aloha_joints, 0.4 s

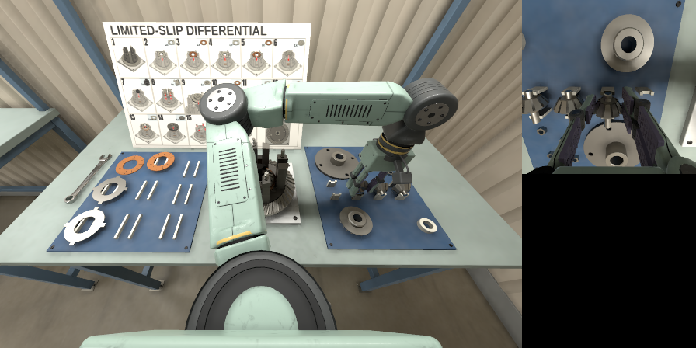R joints -17 105 76 116 70 95 79, 525 -288 55, -1 0 -100, 1 100 0, 41. Torso joints 590. Base. Head 0 50. Camera 233 0 459, 64 0 -77, 0 -100 0
[-0.299, 1.840, 1.329, 2.022, 1.216, 1.662, 1.375, 0.34, 0.590, 0.000, 0.000, 0.000, 0.001, 0.873]

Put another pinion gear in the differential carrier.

[-0.292, 1.898, 1.247, 1.958, 1.138, 1.730, 1.393, 0.26, 0.590, 0.000, 0.000, 0.000, 0.001, 0.873]
